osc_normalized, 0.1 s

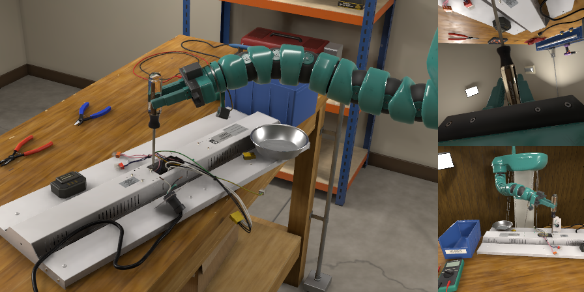R 567 583 230, 2 96 -28, -100 2 -3, 25. Camera -632 849 808, 82 -29 -49, -31 -95 3

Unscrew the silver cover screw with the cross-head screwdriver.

[0.006, 0.022, 0.004, -0.022, 0.017, -0.132, 0.99]
